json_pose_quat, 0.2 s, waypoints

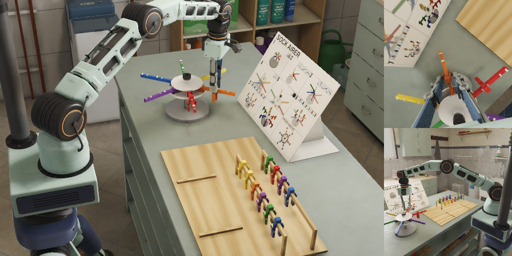R 585 374 989, -1 2 -100, -62 -78 -1, 28. Base. Camera 3 -1294 1980, 24 80 -55, 96 -28 0
{"arm": {"position": [0.585, 0.374, 0.989], "rotation": [0.006, -0.944, 0.330, 0.008], "gripper": 0.028}, "base": [0.000, 0.000, 0.000]}

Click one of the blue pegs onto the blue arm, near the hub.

{"arm": {"position": [0.585, 0.373, 0.992]}}
